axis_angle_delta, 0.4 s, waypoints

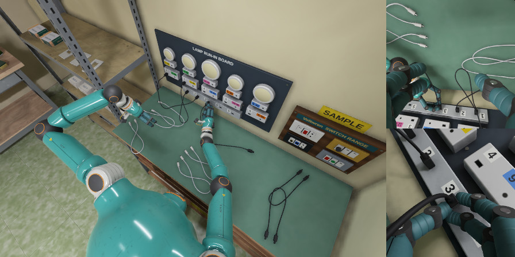R 703 236 131, 82 56 15, 17 -48 86, 0, tips 0 -7 143, 12 14 147, -12 -1 142. L 382 363 262, 31 -22 -93, 17 97 -17, 60, tips 0 39 146, 12 -38 146, -12 -38 147. Base. Camera 96 -203 1024, 40 38 -83, 61 -79 -7

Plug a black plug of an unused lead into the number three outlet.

right position: 0.7 -0.2 0.0; rotation: 0.57 0.73 -0.38 0.3; thumb: 0.0 1.7 -0.9; index: 0.0 -2.0 -0.9; middle: 0.0 -0.5 -0.3
left position: 0.1 0.0 0.1; gripper: 6.0; thumb: 0.0 0.0 0.0; index: 0.0 0.0 0.0
base: 0.0 0.0 -0.1
